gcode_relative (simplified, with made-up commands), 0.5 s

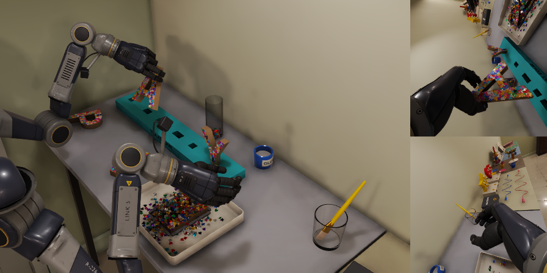R 529 -323 220, 88 5 -47, 4 -100 -4, 32, tips 15 23 124, 21 71 125, 4 70 125, -12 71 122, -28 73 109. L 637 147 251, 74 0 -68, -9 99 -10, 40, tips 14 -16 124, 23 -73 126, 6 -68 126, -10 -43 56, -22 -42 51. Base. Camera 5 -927 926, 49 64 -59, 78 -62 -2

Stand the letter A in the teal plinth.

T1 G91 G1 X1.6 Y-1.0 Z-1.2 A0.0 B0.0 C0.0 S32.6
T2 G91 G1 X1.6 Y-1.1 Z-0.9 A0.0 B0.0 C0.0 S25.0
T2 M100 (thumb) 1.1 -0.9 0.0
M100 (base) -25.4 20.3 2.0
